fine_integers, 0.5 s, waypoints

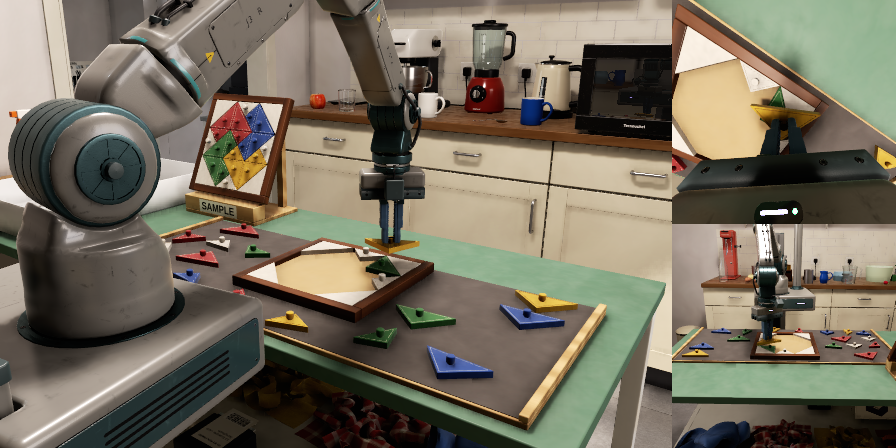R 623 -83 85, 0 -1 -100, 51 -86 1, 10. Base. Camera -332 -496 423, 84 46 -29, 48 -88 0
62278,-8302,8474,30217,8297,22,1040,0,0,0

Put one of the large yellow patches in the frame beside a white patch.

62079,2733,7910,28696,12674,-6,0,-4,0,1
